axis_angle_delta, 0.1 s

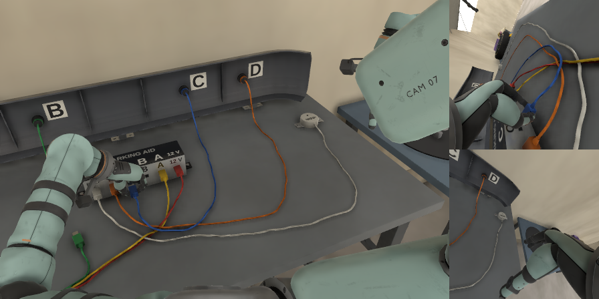R 448 -151 254, 0 0 -100, 84 -54 0, 81, tips 13 -10 103, 18 89 104, 3 90 105. L 562 344 44, 31 5 -95, -20 98 -1, 5, tips 13 -27 104, 13 -52 105, 6 -38 52. Camera -77 255 619, 78 -16 -60, -21 -98 -2

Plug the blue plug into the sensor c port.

right position: 0.0 0.0 0.0
left position: 0.9 0.0 -0.3; rotation: 0.90 0.44 0.00 0.4; gripper: 0.0; thumb: 0.2 -1.7 -0.6; index: 0.3 1.6 -0.6; middle: 0.0 0.0 0.0
